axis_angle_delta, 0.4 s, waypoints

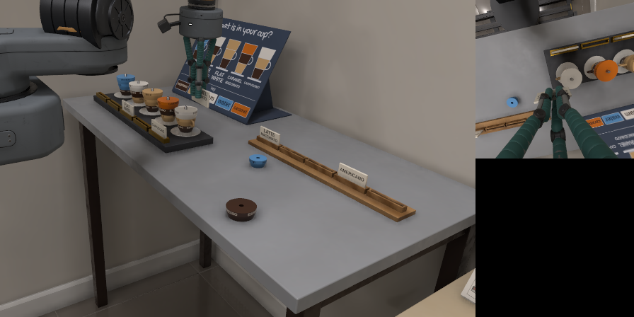R 558 221 144, 0 4 -100, -51 86 3, 10. Base. Camera -19 -727 444, 55 74 -39, 81 -58 5

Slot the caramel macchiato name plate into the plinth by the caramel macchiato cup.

position: -7.9 14.0 -3.6; rotation: 0.97 0.04 -0.22 1.6; gripper: 0.0
base: 0.0 0.0 0.0
